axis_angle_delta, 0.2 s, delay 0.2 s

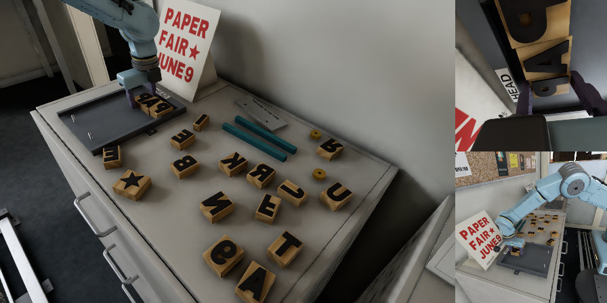R 641 245 21, -1 0 -100, -100 0 1, 55. Base. Camera 305 -387 434, 53 52 -67, 71 -70 2

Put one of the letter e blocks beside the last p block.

position: 0.1 -1.2 2.7; rotation: 0.04 -0.08 1.00 0.5
